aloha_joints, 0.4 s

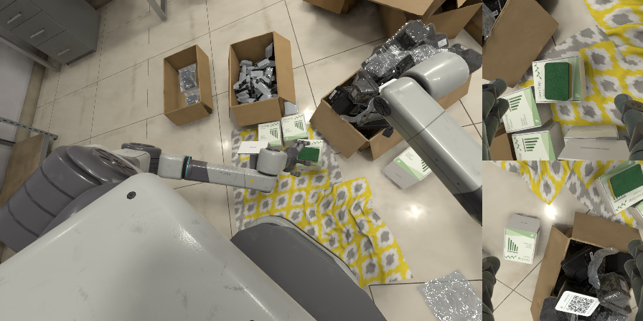R joints 71 8 -68 81 41 -92 -28, 657 11 430, -1 0 -100, 0 100 0, 126, tips 0 -75 146, 12 74 147, -12 74 147. L joints 24 47 -60 106 -7 -44 93, 480 202 284, 42 -16 -90, -88 -32 -35, 113, tips 0 64 149, 12 -65 149, -12 -65 149. Torso joints 19. Camera 308 51 1087, 4 41 -91, 57 -76 -32
[0.412, 0.823, -1.054, 1.844, -0.115, -0.761, 1.618, 0.89, 0.000, 0.064, 0.149, 0.012, -0.065, 0.149, -0.012, -0.065, 0.149, 1.237, 0.144, -1.187, 1.409, 0.718, -1.600, -0.489, 1.00, 0.000, -0.075, 0.146, 0.012, 0.074, 0.147, -0.012, 0.074, 0.147, 0.019]

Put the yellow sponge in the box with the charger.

[0.722, 0.620, -1.143, 1.576, 0.326, -1.048, 1.390, 1.00, 0.000, 0.072, 0.146, 0.012, -0.071, 0.147, -0.012, -0.071, 0.147, 1.236, 0.146, -1.186, 1.413, 0.718, -1.602, -0.488, 1.00, 0.000, -0.075, 0.146, 0.012, 0.074, 0.147, -0.012, 0.074, 0.147, 0.018]
